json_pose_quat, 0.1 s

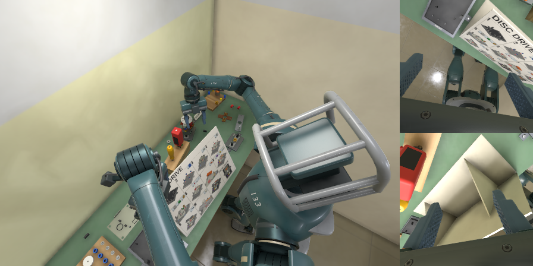R 394 -279 268, -16 26 -95, -86 -51 0, 68. L 393 138 432, 0 0 -100, 0 -100 0, 110. Base. Camera 233 274 958, 15 -58 -80, -97 -23 -1
{"right": {"position": [0.394, -0.279, 0.268], "rotation": [0.074, -0.859, 0.489, 0.134], "gripper": 0.068}, "left": {"position": [0.393, 0.138, 0.432], "rotation": [0.000, 1.000, 0.000, 0.001], "gripper": 0.110}, "base": [0.000, 0.000, 0.000]}

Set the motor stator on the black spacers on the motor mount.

{"right": {"position": [0.441, -0.240, 0.280], "rotation": [0.070, -0.826, 0.550, 0.100]}, "left": {"rotation": [0.001, 1.000, 0.000, 0.000]}}
